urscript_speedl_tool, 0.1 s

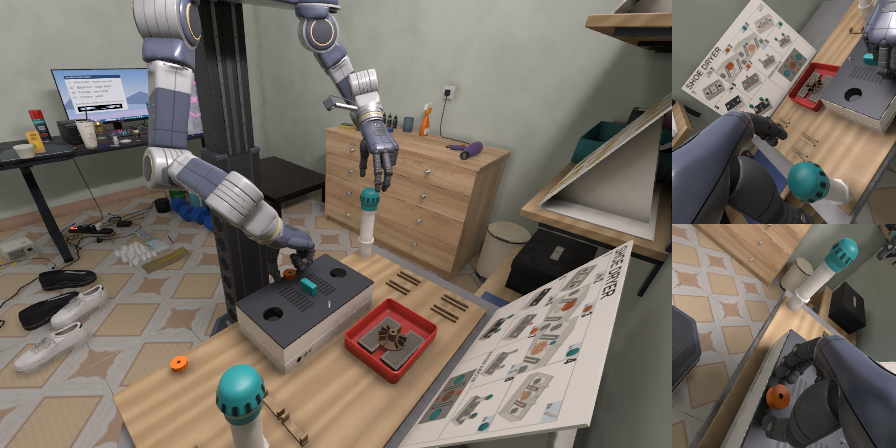R -85 424 556, -1 100 0, 69 0 73, 44, tips 15 17 125, 24 76 125, 7 76 125, -10 40 66, -21 39 60. L 100 289 767, 0 100 0, -36 0 93, 88, tips 15 4 125, 24 -98 126, 7 -98 125, -10 -40 66, -21 -39 59. Base. Camera 529, 2 48 88, 100 -4 0

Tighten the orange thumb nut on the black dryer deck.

speedl(in_tool([-0.003, 0.008, 0.017, 0.01, -0.01, -1.83]), a=5) # right
rq_move(162) # right
set_thumb([0.000, 0.010, 0.000]) # right
set_index([0.000, -0.010, 0.000]) # right
set_middle([0.000, 0.000, 0.000]) # right
set_ring([0.000, 0.000, 0.000]) # right
set_little([0.000, 0.000, 0.000]) # right
speedl(in_tool([0.000, 0.000, 0.000, 0.00, 0.00, 0.00]), a=5) # left
rq_move(22) # left
set_thumb([0.000, 0.000, 0.000]) # left
set_index([0.000, 0.000, 0.000]) # left
set_middle([0.000, 0.000, 0.000]) # left
set_ring([0.000, 0.000, 0.000]) # left
set_little([0.000, 0.000, 0.000]) # left
set_base([0.000, 0.000, 0.00])
